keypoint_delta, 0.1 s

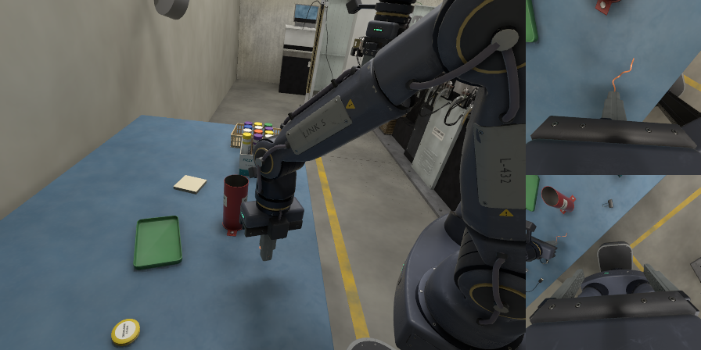R 253 122 648, 0 100 0, 63 0 77, 110. L 47 431 436, 0 100 0, 95 0 32, 0. Camera 504, 5 50 87, 100 -9 0

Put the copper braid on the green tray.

R500500500500500500500500500 L500500500504500501496500499
